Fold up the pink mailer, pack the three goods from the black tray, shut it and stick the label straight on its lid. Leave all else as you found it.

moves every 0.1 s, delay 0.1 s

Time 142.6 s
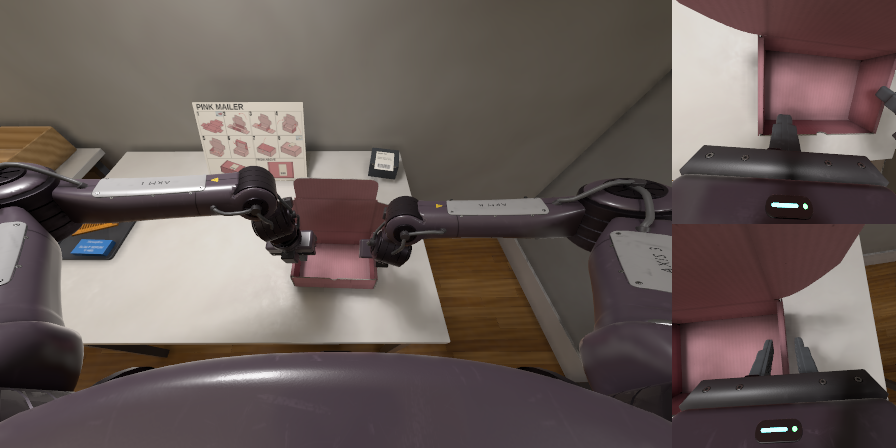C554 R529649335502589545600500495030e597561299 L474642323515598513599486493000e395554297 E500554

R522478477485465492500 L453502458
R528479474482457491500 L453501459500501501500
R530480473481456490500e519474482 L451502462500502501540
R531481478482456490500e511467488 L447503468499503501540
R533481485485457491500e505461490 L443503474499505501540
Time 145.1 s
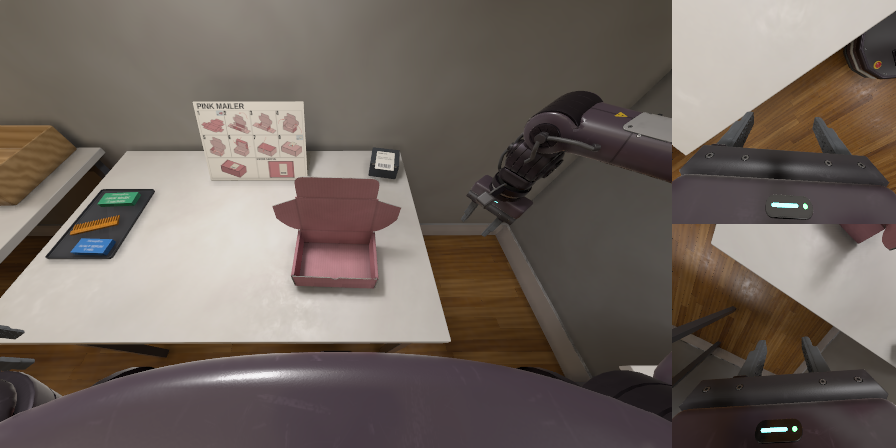C554 R591621338500600500440500580050e620533273 L310650269503600501576498434086e368549237 E500554

L463502490500505502500e504526549
L475500494500503502500e505521537
Le503509515
L499498498500500501500
hold
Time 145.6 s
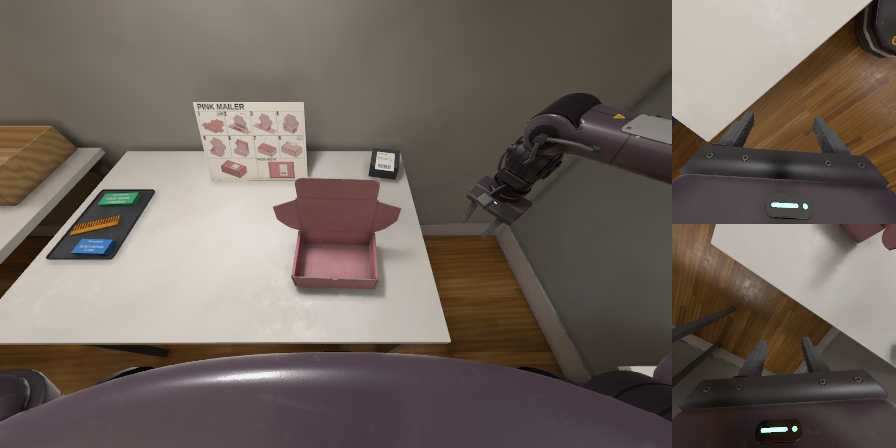C554 R591622338500600500440501580050e620534272 L297651266501600500571500430086e369558250 E500554

hold
hold
hold
hold
R502500498
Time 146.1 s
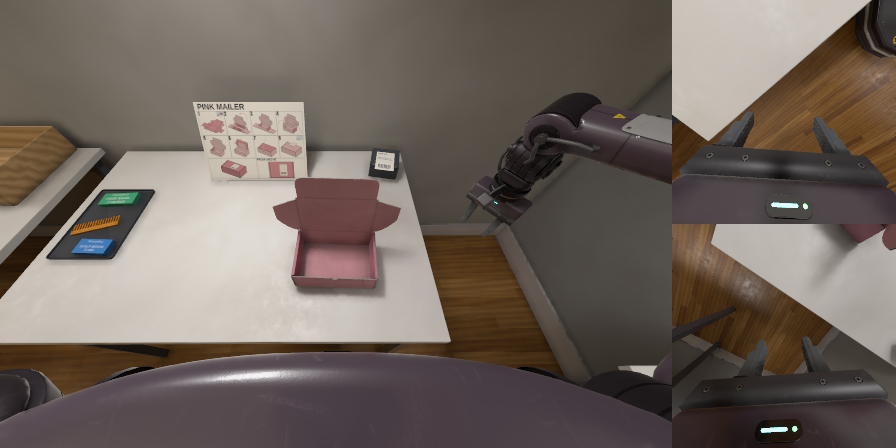C554 R591622338500600500440500580050e620534273 L297651266500600500571500430086e369558251 E500554

hold
hold
hold
hold
B499503497
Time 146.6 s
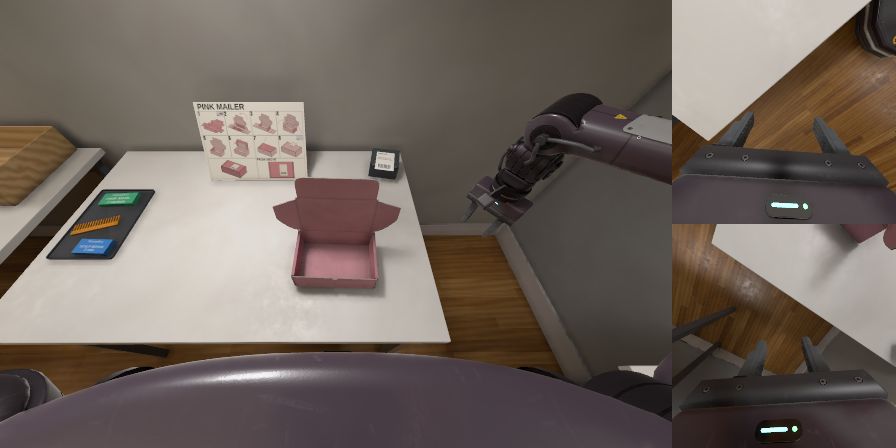C554 R591622337500600500440500580050e620534273 L297651266500600500571500430086e369558251 E500554

B498509491
B496517482
B495524474
B494531467
B493538461
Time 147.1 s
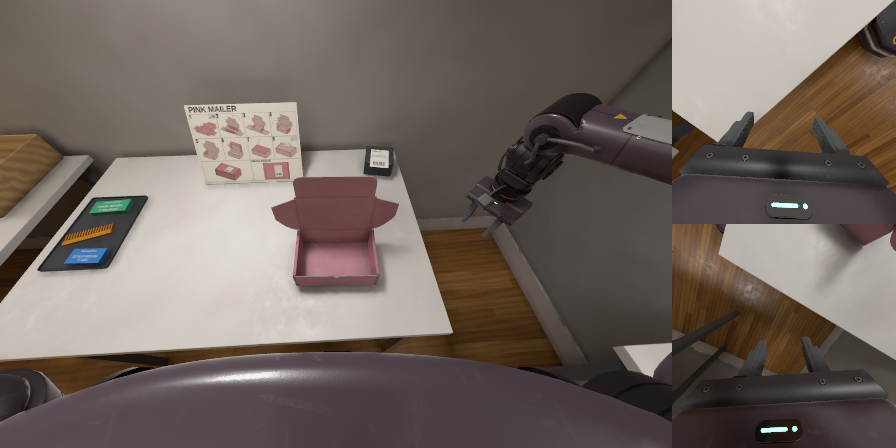C554 R591622337500600500440500580050e620534273 L296650266500600500571500430086e368558251 E500554

B491544454
B490548449
B490552445
B490555442
B490558439
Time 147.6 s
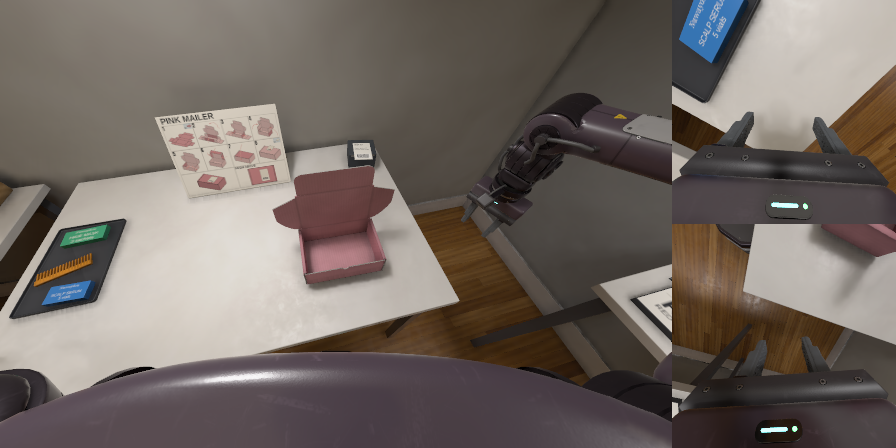C554 R591622338500600500440500580050e620534273 L296651266500600500571500430086e369558251 E500554

B490559437
B489560437
B489559438
B490558439
R502500499 B490555441
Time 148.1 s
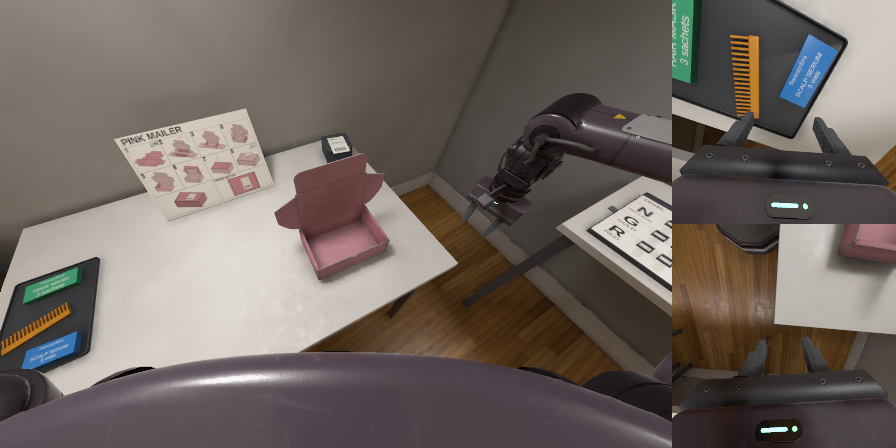C554 R591622338500600500440500580050e621534273 L297651267500600500571500430086e369558251 E500554

B490551446
B491547450
B492542455
B493536461
B494530468
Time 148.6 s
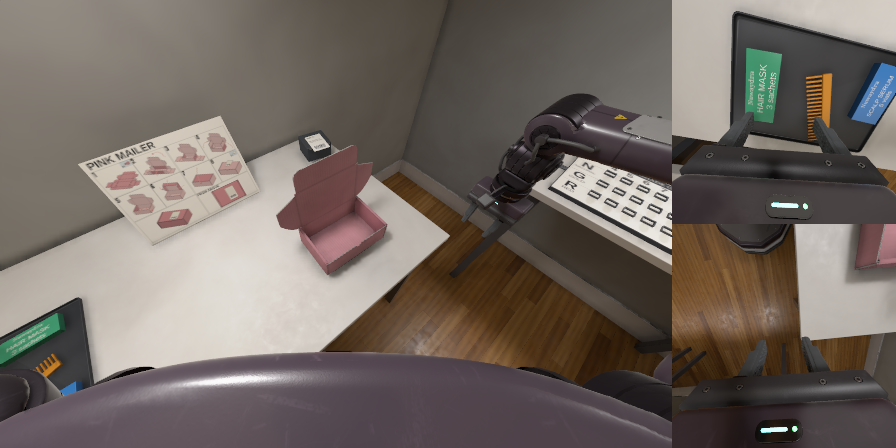C554 R592622338500600500440500580050e621534273 L297651267501600500571500430086e370558251 E500554

B495523476
B496515484
B498508491
hold
hold
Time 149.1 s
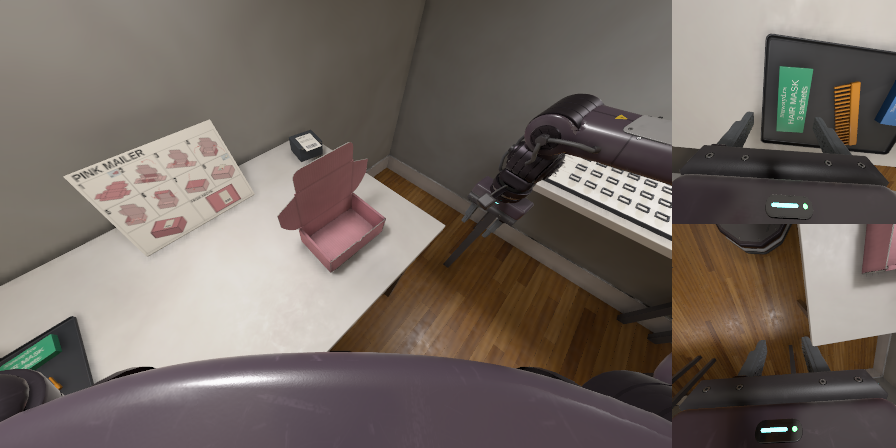C554 R592622338500600500440500580050e621534273 L297651266500600500571500430086e370557251 E500554

hold
hold
hold
hold
hold
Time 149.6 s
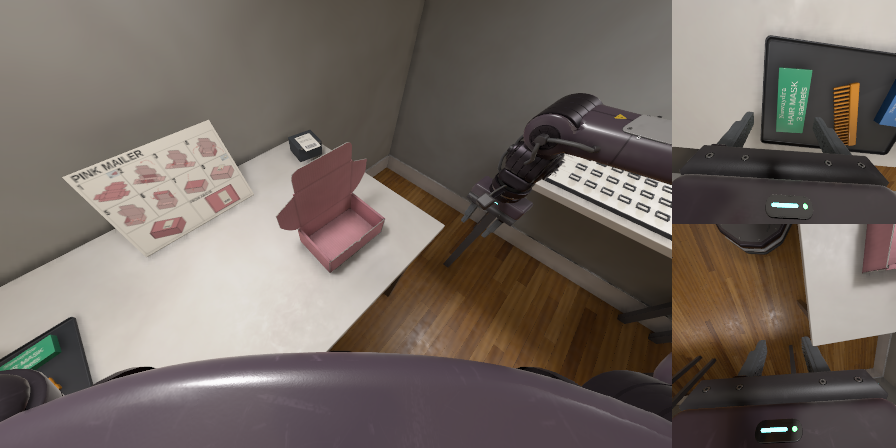C554 R591622337500600500440500580050e621534273 L297651266500600500571500430086e369558251 E500554

hold
hold
L507513496500499500497
L511527493
L509528493500499501500
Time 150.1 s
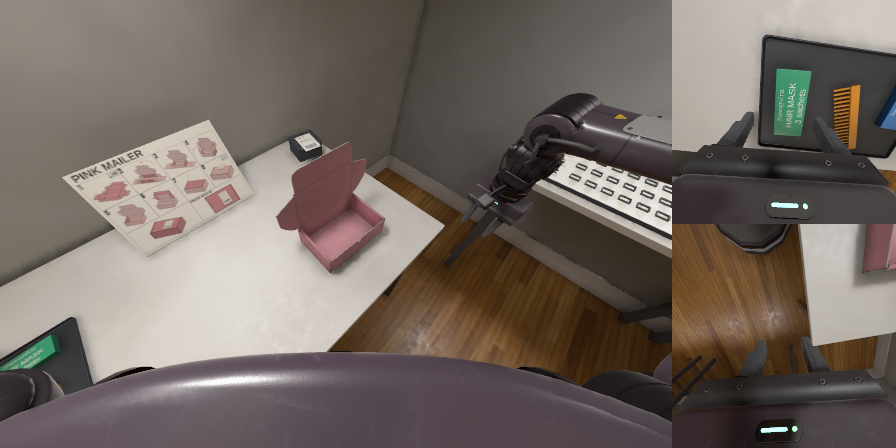C554 R591622337500600500440500580050e620534272 L299657265501600500572500430086e368557247 E500554

L506524496
L504522499500499500497
L503520500500500500500
L501511499500500501497
hold
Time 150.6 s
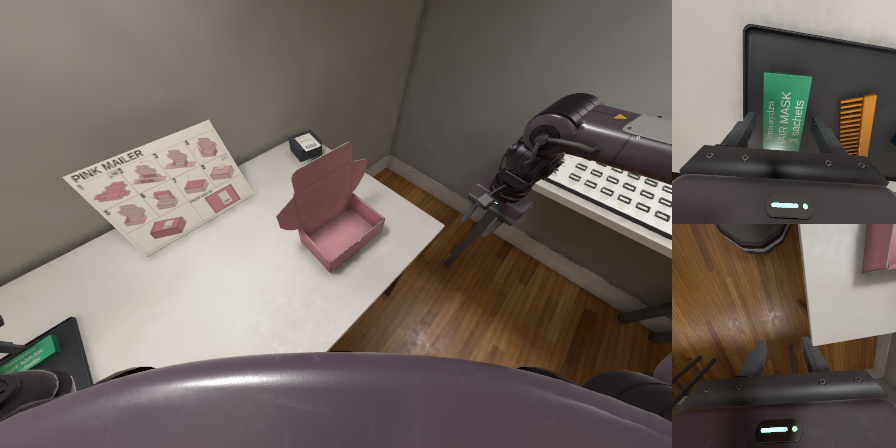C554 R592622338500600500440501580050e620534272 L300668264500600500572500431077e369561248 E500554

L501499499
L501499499500500500497
hold
L501499500500500500497
hold
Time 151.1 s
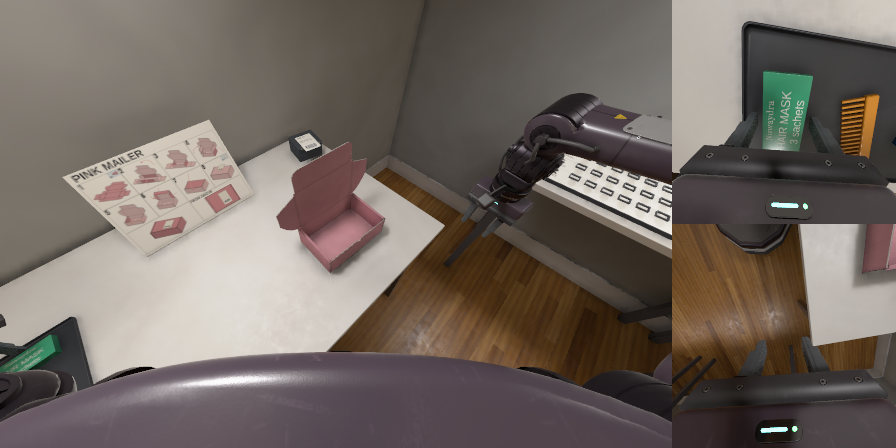C554 R591622338500600500440500580050e620534273 L300668264500600500573500431071e369561248 E500554

L501499499501500500497
hold
L501498498500500500497
hold
L501499499500500500497
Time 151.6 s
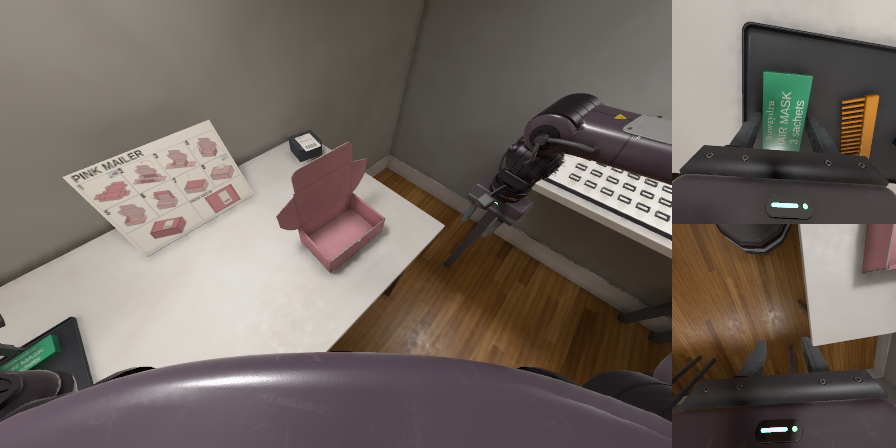C554 R591622338500600500440500580050e620534273 L300668264500600500572500431065e369561248 E500554

hold
L501499499500500500497
hold
L501499499500500500497
hold
L501499499500500500497
hold
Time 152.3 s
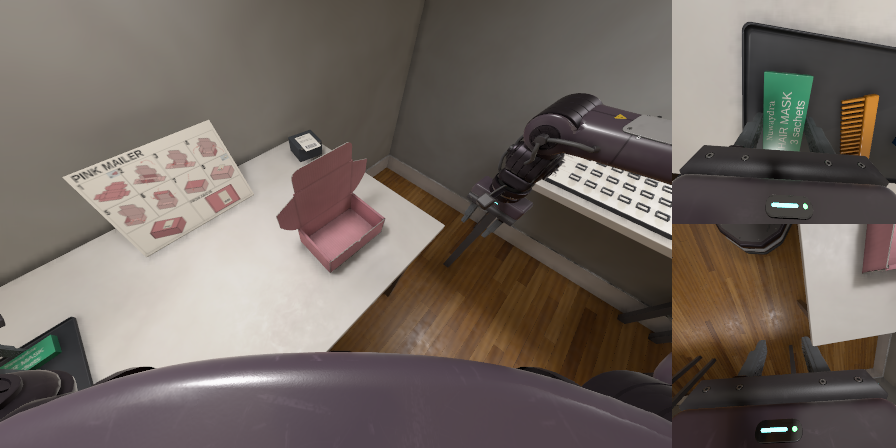C554 R591622338500600500440500580050e620534273 L300668264500600500572500431057e369561248 E500554

L501499499500500500497
hold
L501499499500500500497
hold
hold
hold
L501498498
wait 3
L502478500500500501500
L504459501
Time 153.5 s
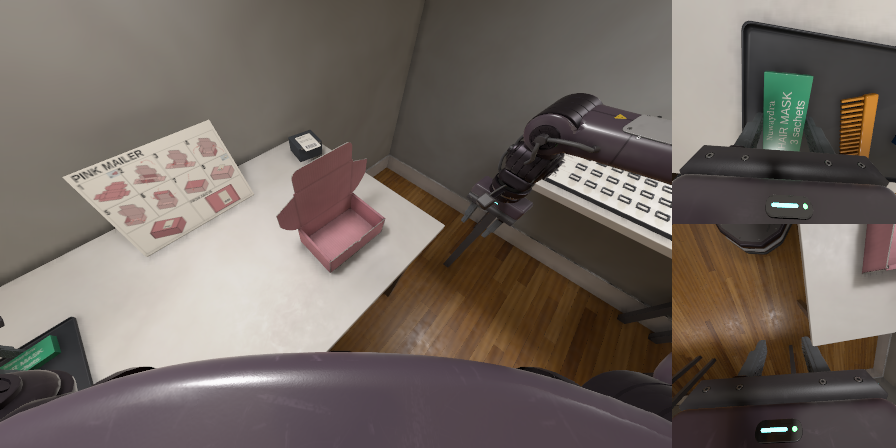C554 R592622338500600500440500580050e621534273 L300667264500600500572499431057e369558247 E500554

L513456502
L525465507500501499500
L538476514
L549486521
L557492525500501500500e504492472
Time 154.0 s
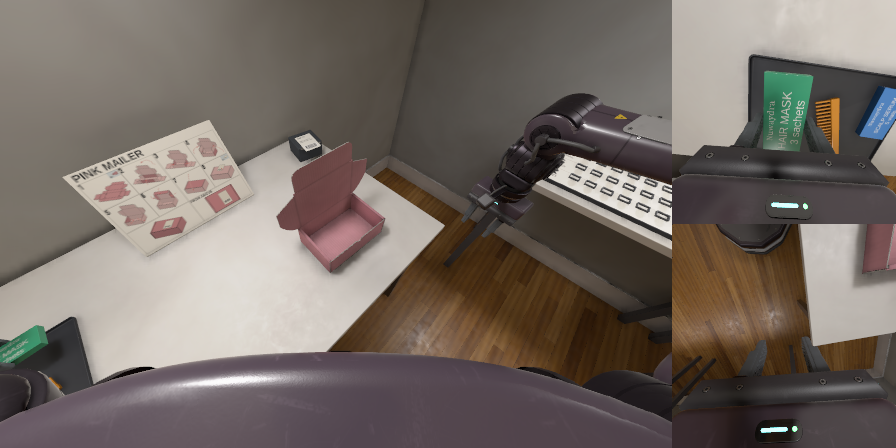C554 R592622338500600500440500580050e620534273 L310650268500600500572500431057e368547233 E500554

L562495526
L564496526501501499500
L564496526500501499500
L563497526500501499500
L563497527
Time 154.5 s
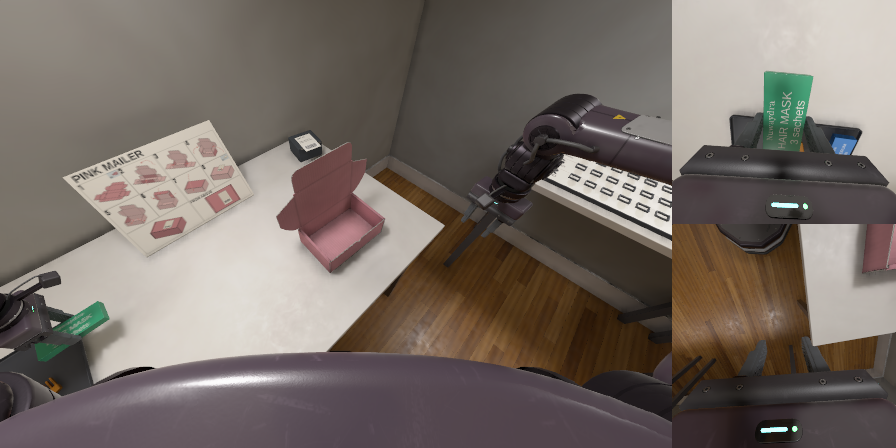C554 R591622338500600500440500580050e620534273 L343647282499600500571500430057e370544222 E500554

L563497526500501500500
L562496526500502500500
L563496526
L563496526
L562497526500501499500
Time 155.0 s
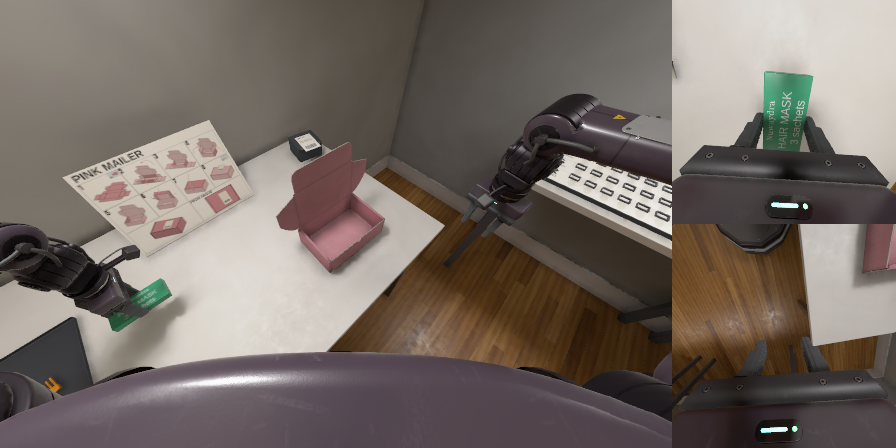C554 R591622338500600500440500580050e620534273 L380646298499600500569500428057e368548234 E500554

L562497526
L563497526500501500500
L562496526500501500500e508514556
L562496526
L562496525501501500500
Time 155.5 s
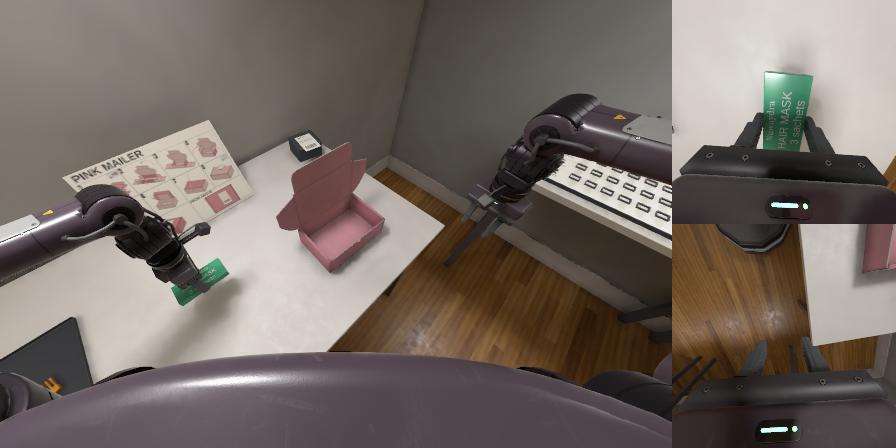C554 R591622337500600500440500580050e620534272 L414644313500600500568500427057e371555262 E500554

L564497520500501499500e527499561
L565497516500501499500e533485561
L564496510e540481558
Re498498503 L565497504500501500500e547477554
L563498505e552480548
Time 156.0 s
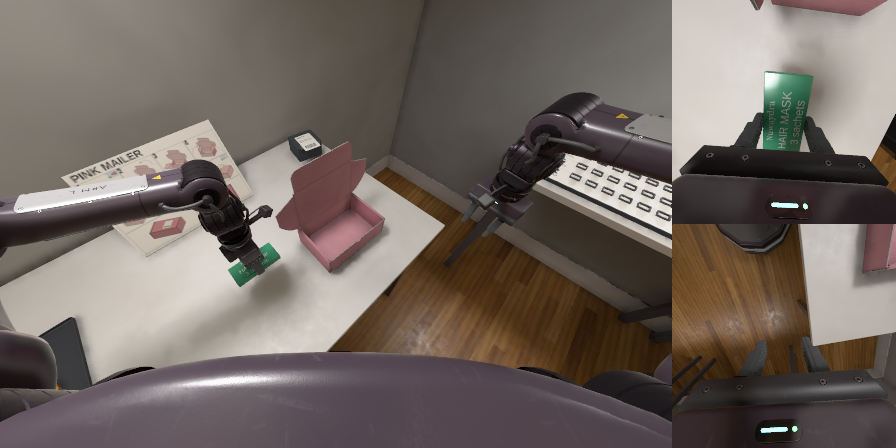C554 R591622337500600500440500580050e620533272 L450643322500600500567500426057e391549293 E500554

L560498512500501500500e552493540
L556499523e555500534
Re499500503 L552499533500501499500e557493527
L549498541e558492522
L546498545e558500516
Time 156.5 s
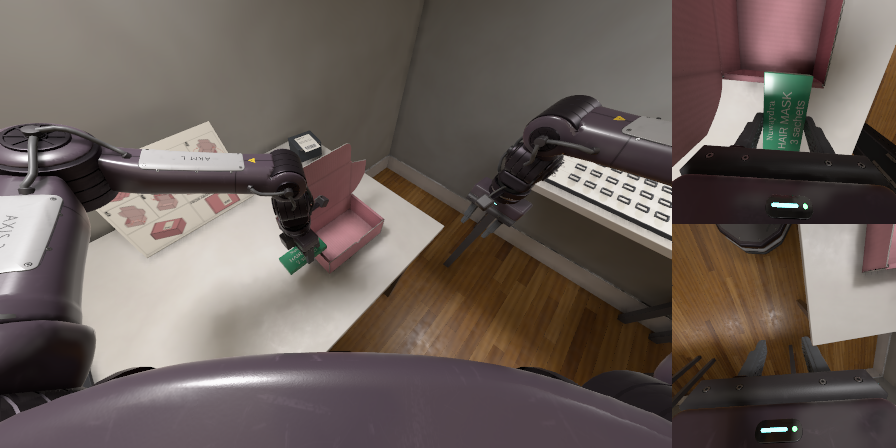C554 R591623337500600500440500580050e620534272 L481643334499600499566500424057e421545310 E500554

Re498499503 L544499546e561504512
L540503543
L533510535
L524520525
L512529514
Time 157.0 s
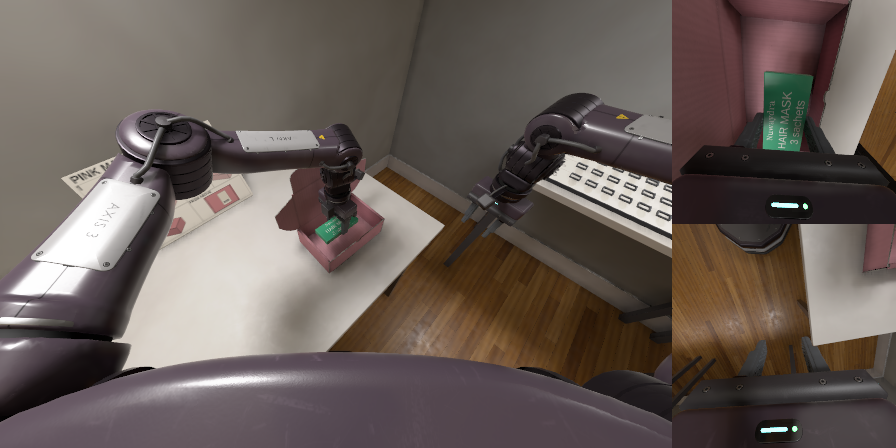C554 R591622337500600500440500580050e619534272 L503646356500600499565499424057e451550313 E500554

L504535505
L498536501
L497532499
L498525498
L499519498501500500513
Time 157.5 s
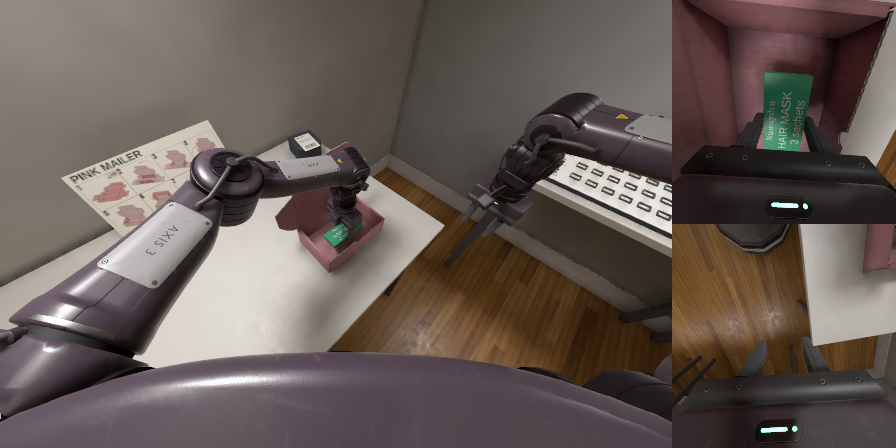C554 R591622337500600500440500580050e619534272 L505664359500600499565500424057e459562310 E500554

L499510498
hold
hold
hold
L498499499
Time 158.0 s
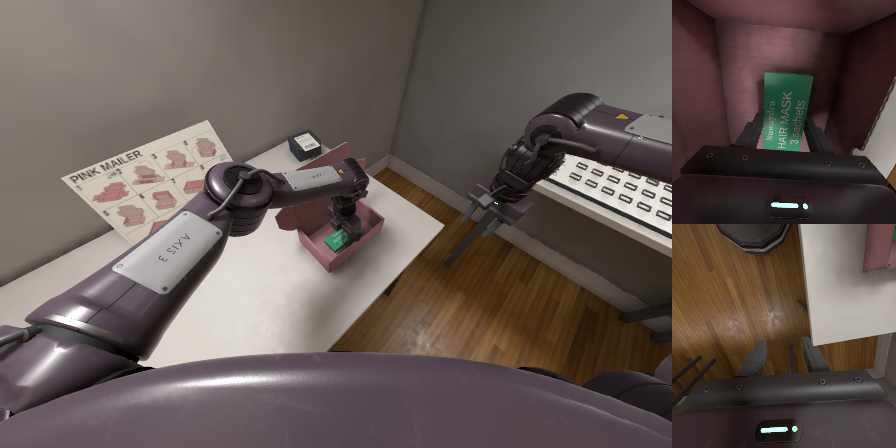C554 R591622337500600500440500580050e619534272 L505668359500600500565500424057e460564310 E500554

hold
hold
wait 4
L497499497
L496499497
hold
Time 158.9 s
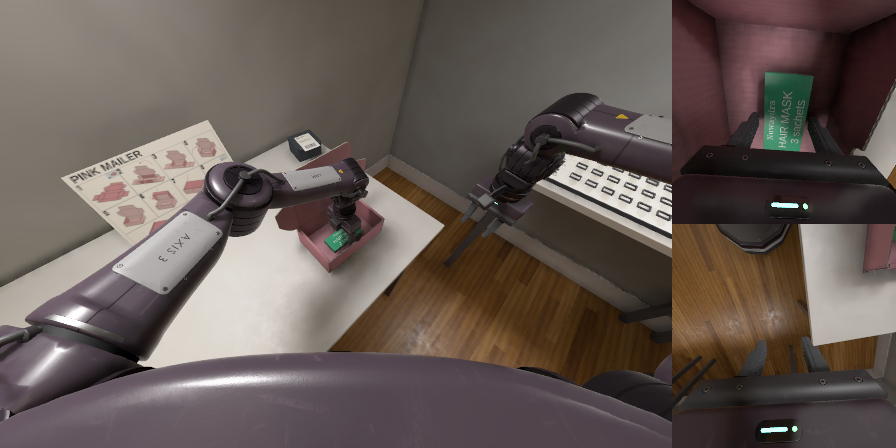C554 R591622337500600500440500580050e619534272 L505668359500600500565500424070e459564310 E500554

hold
L498495498
L498476498
L498457498
L495451495
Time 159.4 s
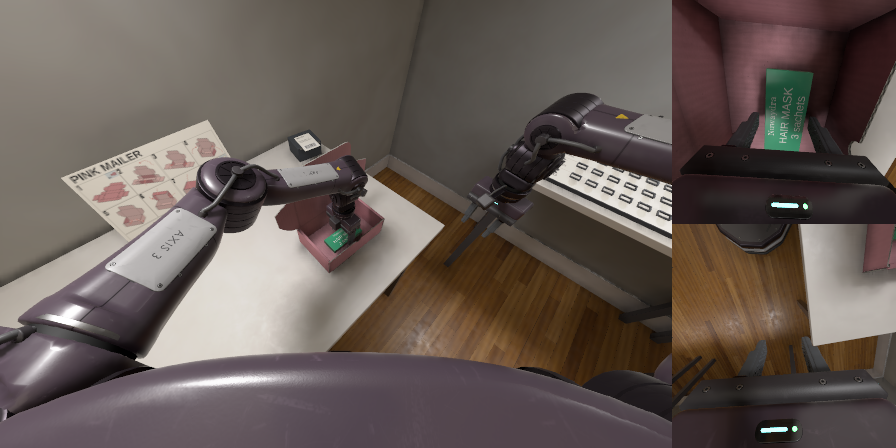C554 R591622337500600500440500580050e619534272 L504664359500600500565500424070e457561311 E500554

L491456490499500500514
L483466482
L474477472e459482502
L463489462e450486497
L457496455500500500500e444493493
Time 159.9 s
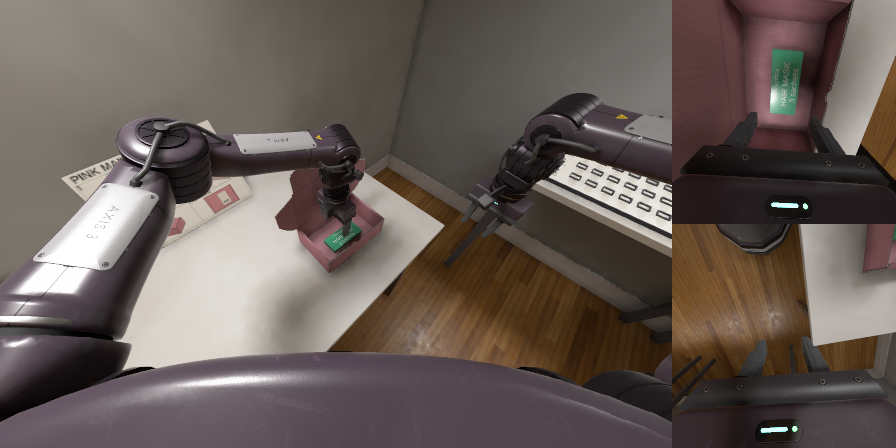C554 R591623337500600500440500580050e619534272 L496643350500600500565500424084e433547313 E500554

Re498499503 L454500451
L455500451
L454502452e452498480
L454500454
L451502455
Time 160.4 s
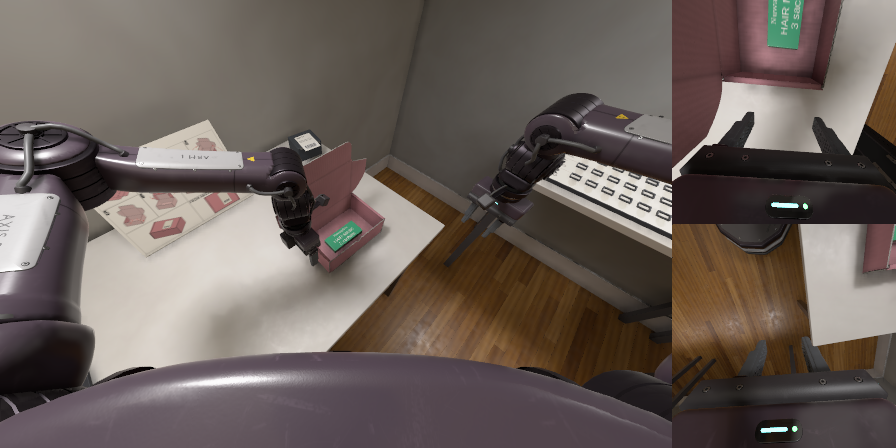C554 R591622337500600500440500580050e620533272 L474643328500600501566501425084e409546306 E500554

L449502457
L448502459
L447503459
L447503460
L447503460
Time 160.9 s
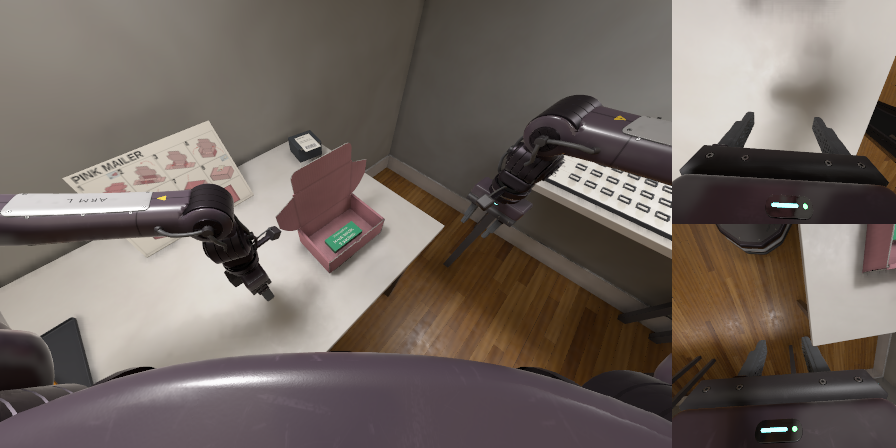C554 R591623337500600500440500580050e620534272 L446644305500600500565500424084e381547283 E500554

L448503461
L450503462500499500500
L451503462
L450503461
L448503461
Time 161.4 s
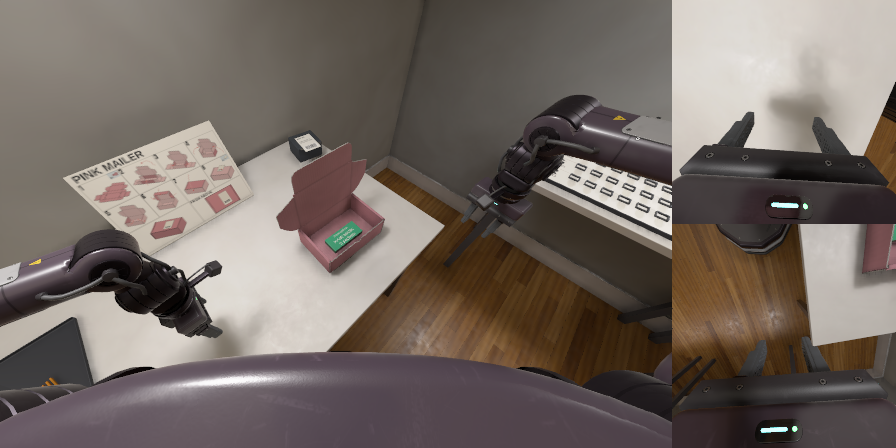C554 R591623337500600500440500580050e620534273 L416646282501600500566500425084e369553226 E500554

L447503460
L447502460
L448502461
L448503461
L448503461500500501500e524490471
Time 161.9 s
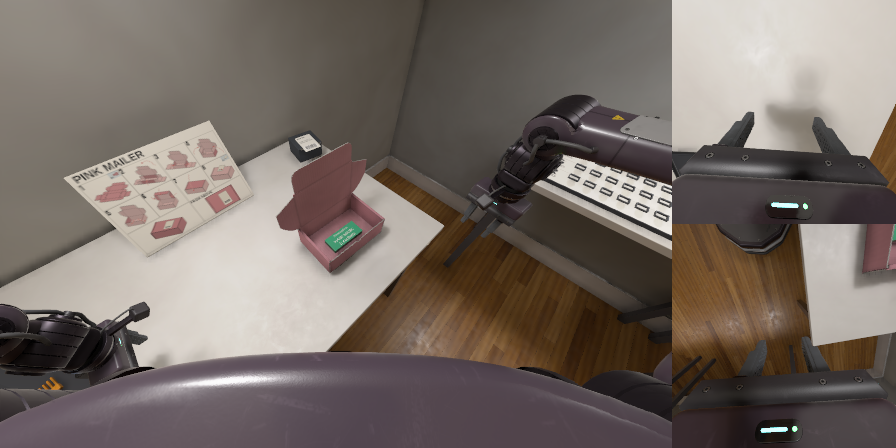C554 R591623338500600500440500580050e620533273 L389648264501600500566500425084e381549196 E500554

L448503461e521493477
L448503460e515494485
L447502460e509495492
L448503460
L449503461500499500500e496489505
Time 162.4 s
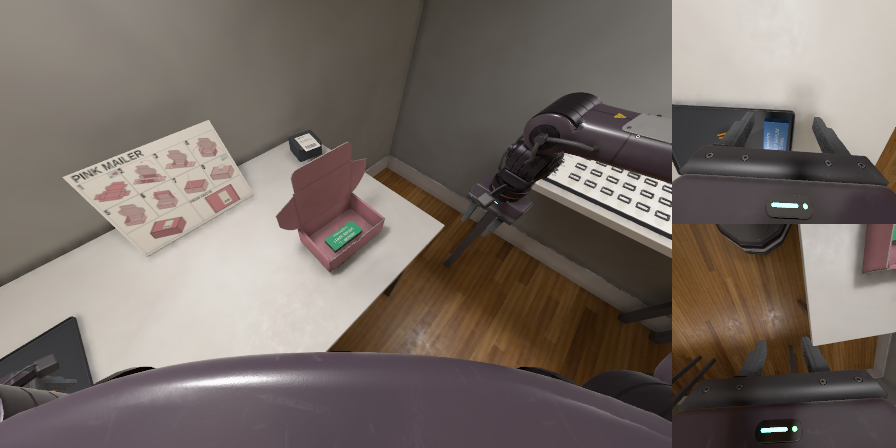C554 R591622338500600500440500580050e620533273 L361649242500600500566500425084e391544185 E500554

L450502461e490486512
L466501474500500501500
L488500490
L499499498
hold
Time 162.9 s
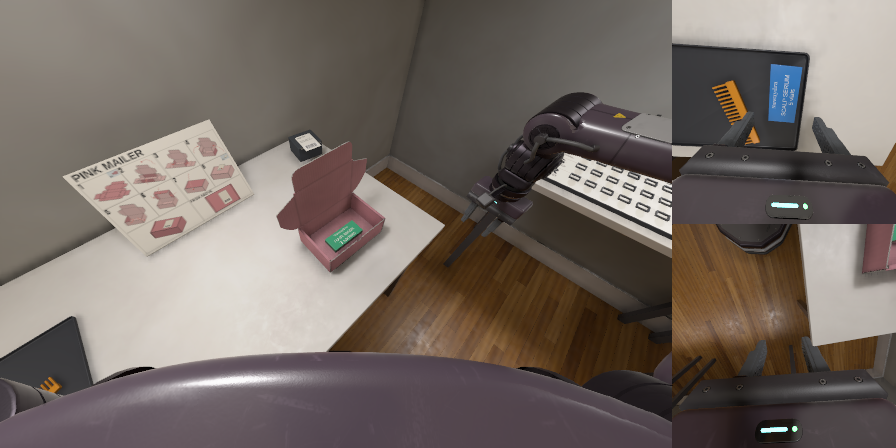C554 R591622338500600500440500580050e620533273 L340650227500600500567500425084e389540188 E500554

hold
hold
L501500500
L503501500
L503500500
